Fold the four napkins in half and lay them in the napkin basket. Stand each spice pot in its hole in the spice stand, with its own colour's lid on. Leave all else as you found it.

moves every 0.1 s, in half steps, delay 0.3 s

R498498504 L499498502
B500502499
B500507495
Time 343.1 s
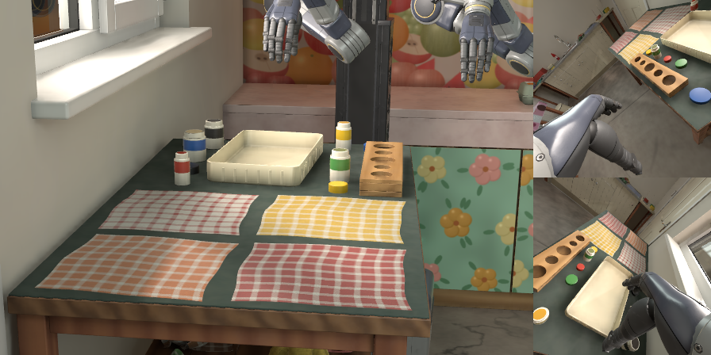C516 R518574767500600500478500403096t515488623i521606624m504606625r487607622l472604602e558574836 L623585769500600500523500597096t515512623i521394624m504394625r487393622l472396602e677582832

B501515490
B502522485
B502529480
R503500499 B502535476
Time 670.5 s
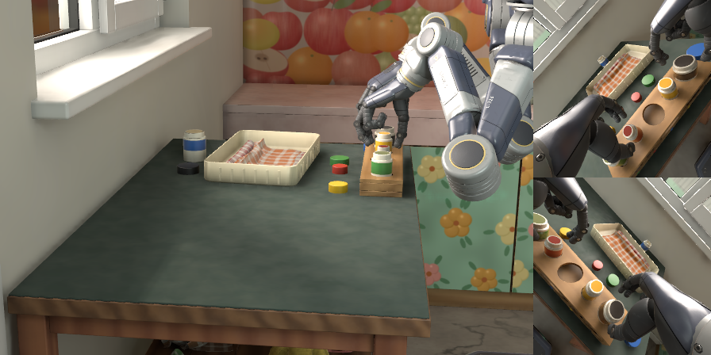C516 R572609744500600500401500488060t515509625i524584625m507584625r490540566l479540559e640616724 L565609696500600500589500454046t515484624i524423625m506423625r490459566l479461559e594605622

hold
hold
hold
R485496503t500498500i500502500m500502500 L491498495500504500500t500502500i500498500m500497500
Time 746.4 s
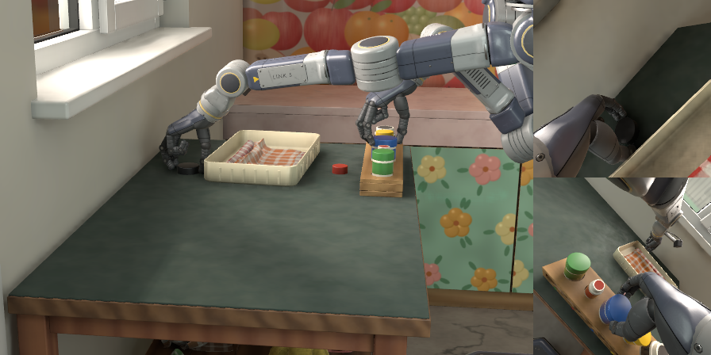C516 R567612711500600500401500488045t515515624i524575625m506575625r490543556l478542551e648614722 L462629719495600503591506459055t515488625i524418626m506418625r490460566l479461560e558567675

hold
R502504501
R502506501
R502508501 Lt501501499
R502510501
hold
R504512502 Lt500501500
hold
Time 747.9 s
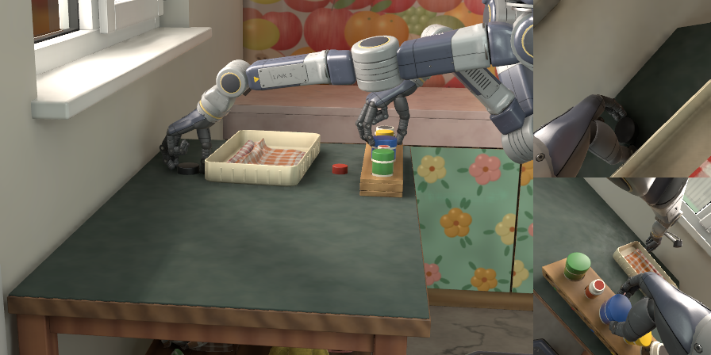C516 R567613711499600500401499488045t514515624i524575625m506575624r490543556l478542551e649615722 L462629719495600503591506459056t515489625i524418626m506418625r490460566l479461560e558567675

R504500502
hold
hold
Rt503527494i499488498m500487497 Lt500496500i500504500m500504500
Rt501509499i500496500m500495499 Lt500495500i500505500m500505500
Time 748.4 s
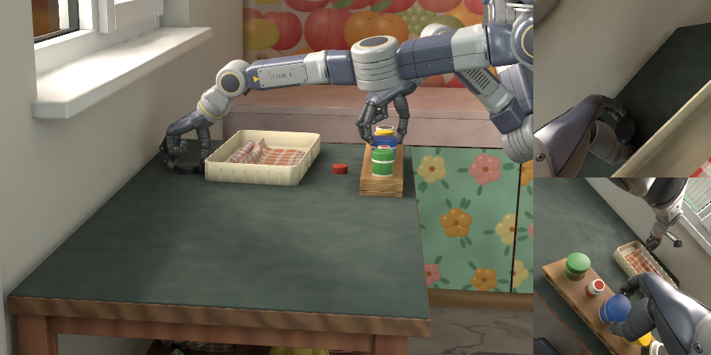C516 R567612711500600500401500488045t515515624i524575625m506575625r490543556l478542551e648615722 L462629719495600503591505459056t515489625i524418626m506418625r490460566l479461560e558567675

Rt500499500i500501500m500501500 Li500505500m500505500
Rt499498500i500502500m500502500 L504498502t500495500i500505500m500505500
Rt500497500i500503500m500503500 Lt500495500i500505500m500505500
Rt500496500i500504500m500504500 Li500506500m500505500
Rt500492500i499510500m500510500r500498503l501499504 Lt500501500i499500500m500505500
Rt500494500i500507500m500507500r500499503l500499503 Lt501496499i499502499m500501499
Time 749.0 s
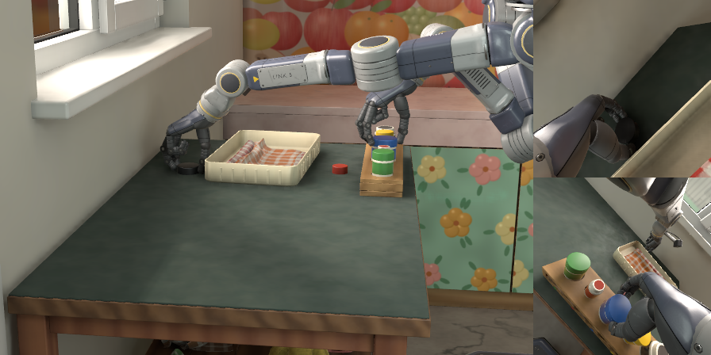C516 R568612711500600500401500488049t515513624i524577625m506577625r490543556l478542551e648615722 L462629719495600502591505459047t515486625i524424626m506423625r490460566l479461560e558567676

Rt500497500i500505500r500498506l501498506 Lt501490499i499504499m500502499r500500497l500499498
Rr500499503l500499503 Lt501486498i500506499m500503499l501500497
Rt500501500 Lm500504499r500500497
Rr500500502l500500502 Li500507499m500506499r500500497l501500497
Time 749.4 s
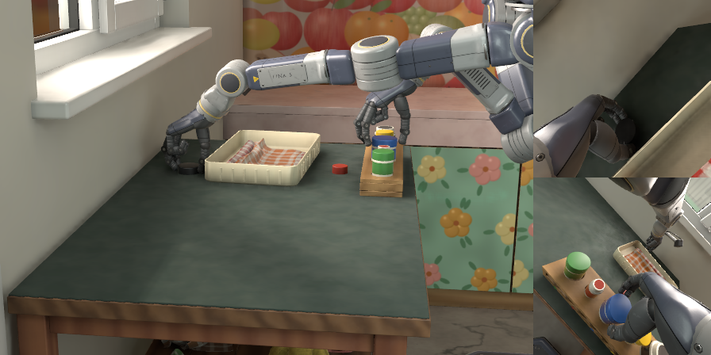C516 R568613711500600500401500488064t515506624i524585625m506586625r490542558l478541553e648615722 L462629719495600503591506459045t515486625i523426626m506427626r490460566l479461560e558567676

Lt501485498i499509499m500508498r500500497
Rr500500502e481514519 Lt501475494i498514497m500512496l500500498
Rr500500502l501500502e464526538 Lt502468491i498517496m500515495r500500497l500500498
Rr500500502e461526545 Ll500500498
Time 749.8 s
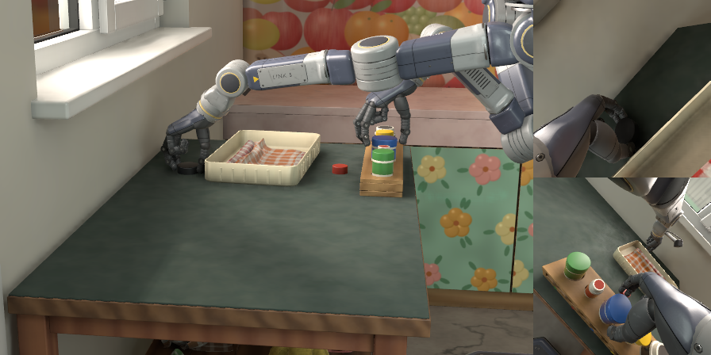C516 R568613711500600500401500488064t515507624i524586625m506586625r490541562l478539556e648615722 L462629719495600503591506459043t515484624i524426625m506426625r490460563l480461557e559567676

Re462522543 Lt503467491i498517496m499516495r500499497l500499498
R502500501r500499501e464518540 Ll500499498
Rr500499501e465514536 Lr500499498
Re466512534
